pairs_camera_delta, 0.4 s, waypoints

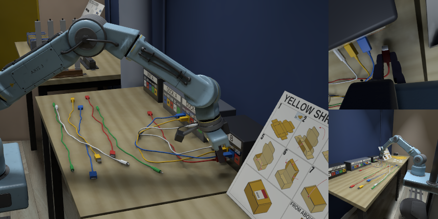R 152 127 1348, 27 89 36, 18 32 -93, 15. Base. Camera 608, 0 -95 -32

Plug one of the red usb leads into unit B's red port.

position x=+14 y=+6 z=+7 rotation rx=+0.0 ry=-8.6 rz=-2.8 grip=-15 | base forward=+0 left=+0 turn_left=+0.0
